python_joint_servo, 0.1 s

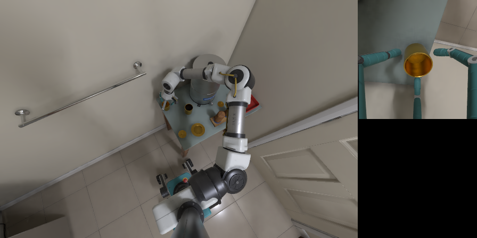R joints -53 145 38 89 -58 49 137, 633 -157 45, 9 15 -98, 25 95 17, 75, tips 0 -44 200, 38 22 200, -38 22 200. Torso joints 226. Base. Camera 170 -33 981, 32 -16 -93, -45 -89 0
arm.servo_j([-0.918, 2.530, 0.658, 1.551, -1.004, 0.860, 2.396])
arm.gripper.move(0.075)
arm.move_thumb(0.000, -0.044, 0.200)
arm.move_index(0.038, 0.022, 0.200)
arm.move_middle(-0.038, 0.022, 0.200)
torso.move(0.226)
base.move(0.000, 0.000, 0.000)

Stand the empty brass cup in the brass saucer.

arm.gripper.move(0.073)
arm.move_thumb(0.000, -0.042, 0.200)
arm.move_index(0.036, 0.021, 0.200)
arm.move_middle(-0.035, 0.020, 0.200)
